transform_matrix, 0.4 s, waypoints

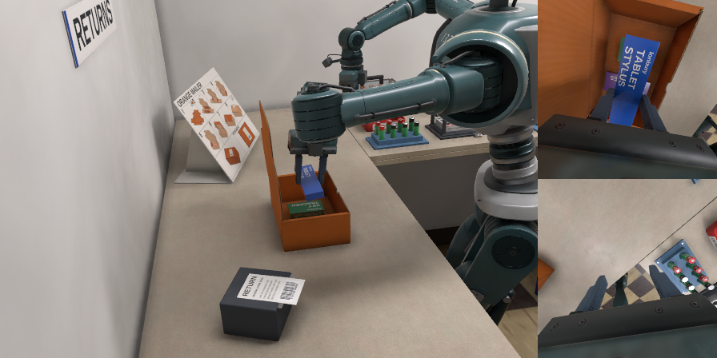R 432 -271 177, 1 0 -100, 1 -100 0, 73. L 411 169 134, 10 5 -99, -86 -50 -12, 45. Base. Camera -13 1240 681, 40 -81 -43, -91 -41 -8
right matrix: 1.000 0.010 0.010 0.432 0.010 -1.000 0.004 -0.271 0.010 -0.004 -1.000 0.177; gripper: 0.073
left matrix: 0.507 -0.856 0.104 0.411 -0.862 -0.504 0.053 0.169 0.007 -0.116 -0.993 0.134; gripper: 0.045
base: 0.000 0.000 0.000

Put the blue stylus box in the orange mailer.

right matrix: 1.000 0.021 0.013 0.432 0.020 -1.000 0.004 -0.270 0.013 -0.004 -1.000 0.177
left matrix: 0.503 -0.857 0.107 0.417 -0.864 -0.501 0.051 0.161 0.010 -0.118 -0.993 0.133; gripper: 0.040
base: 0.000 0.000 -0.001
